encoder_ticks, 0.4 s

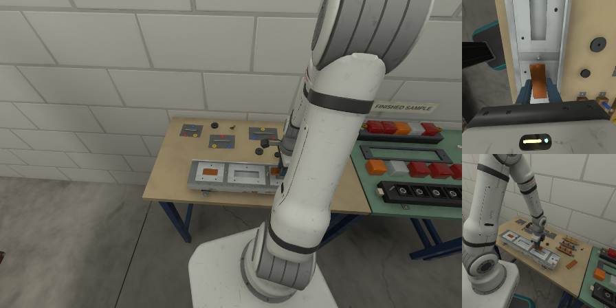R joints 31 19 138 1 23 -107, 359 -175 108, 0 1 -100, 97 -25 0, 29. Torso joints 572. Base. Head -15 52. Camera -4 130 747, 60 -17 -78, -27 -96 0
2397,2266,3617,2061,2310,827,29,572,0,0,2048,1872,2635

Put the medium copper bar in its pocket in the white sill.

2437,2297,3615,2045,2278,843,0,572,0,0,2048,1874,2635
